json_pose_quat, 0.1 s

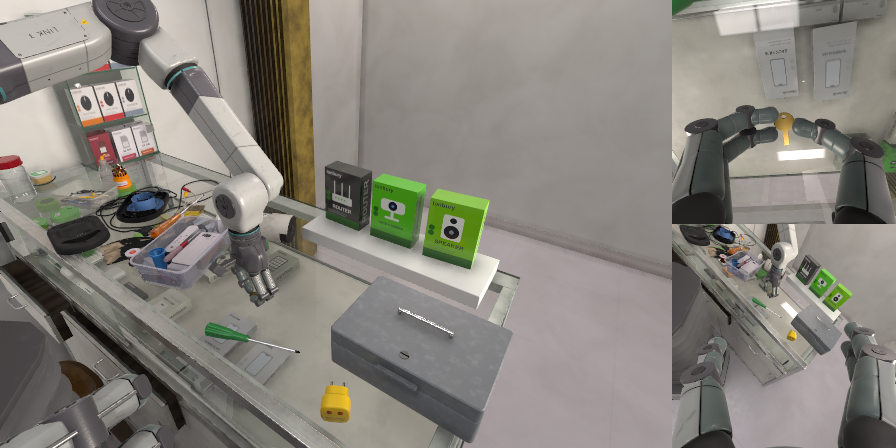R 369 -221 365, 24 83 -51, 91 -1 42, 126, tips 0 -75 146, 12 74 147, -12 74 147. L 434 295 -1, 0 0 -100, -60 80 0, 13, tips 0 17 129, 12 -13 130, -12 -13 130. Camera 504 -313 539, 15 84 -52, 98 -17 0
{"right": {"position": [0.369, -0.221, 0.365], "rotation": [0.189, -0.543, -0.679, -0.457], "gripper": 0.126, "thumb": [0.000, -0.075, 0.146], "index": [0.012, 0.074, 0.147], "middle": [-0.012, 0.074, 0.147]}, "left": {"position": [0.434, 0.295, -0.001], "rotation": [0.001, -0.314, 0.949, -0.001], "gripper": 0.013, "thumb": [0.000, 0.017, 0.129], "index": [0.012, -0.013, 0.130], "middle": [-0.012, -0.013, 0.130]}}

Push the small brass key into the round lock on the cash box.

{"right": {"position": [0.369, -0.220, 0.365]}, "left": {"position": [0.434, 0.295, 0.000], "gripper": 0.000, "thumb": [0.000, 0.009, 0.125], "index": [0.012, -0.006, 0.127], "middle": [-0.012, -0.006, 0.127]}}
